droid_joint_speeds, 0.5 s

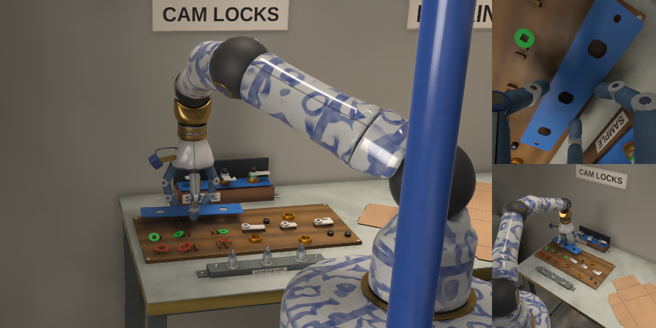R joints -24 68 -48 63 49 67 2, 662 17 30, 0 0 -100, 92 -40 0, 58, tips 0 -41 147, 29 19 146, -29 19 146. Torso joints 532. Base. Camera -553 733 621, 77 -54 -33, -56 -83 3

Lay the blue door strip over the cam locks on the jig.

[-0.40, -0.55, -0.08, 1.21, 0.02, -0.47, -0.50, 0.70, 0.000, 0.000, 0.000, 0.003, -0.001, 0.000, 0.000, 0.000, 0.000, -0.001, 0.000, 0.000, 0.000]
